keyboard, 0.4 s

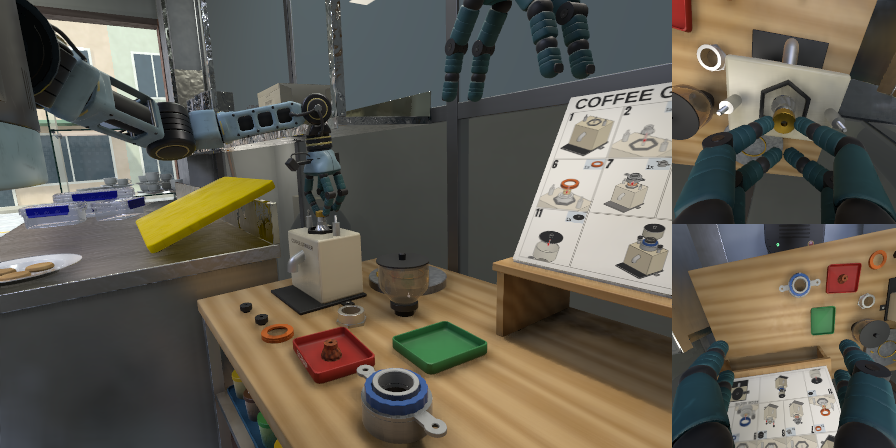R 175 -65 400, 0 100 0, -36 0 93, 112, tips 19 -66 131, 19 66 131, -19 66 131, -19 -66 131. L -28 122 875, 6 100 5, -63 0 78, 18, tips 18 17 130, 19 -17 131, -19 -9 128, -19 7 128. Base. Camera 324, -1 18 98, 100 6 0

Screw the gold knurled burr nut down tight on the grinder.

L> d1 s15 e48 x16 thumb 0 -4 -1 index 0 4 -2 middle 0 4 0 ring 0 -3 -1
